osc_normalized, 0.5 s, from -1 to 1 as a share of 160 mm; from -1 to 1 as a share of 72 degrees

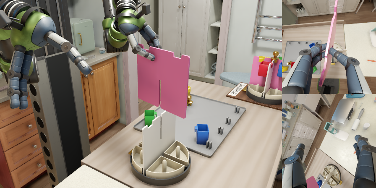R 631 -432 443, 65 -21 -73, -68 -59 -44, 126, tips 0 -75 146, 12 74 147, -12 74 147. L 578 -63 398, 60 13 -79, 1 -99 -15, 0, tips 0 7 144, 12 -8 146, -12 -8 147. Base. Camera 1049 -656 629, -60 68 -43, 76 65 -3

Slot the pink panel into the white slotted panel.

[0.000, 0.000, 0.000, 0.000, 0.000, 0.000, -1.00, 0.000, 0.000, 0.000, 0.000, 0.000, 0.000, 0.000, 0.000, 0.000, -0.002, 0.002, -0.055, -0.023, -0.008, 0.037, 1.00, 0.000, 0.006, 0.006, 0.000, 0.006, 0.000, 0.000, 0.000, 0.000, 0.000, 0.000, 0.000]
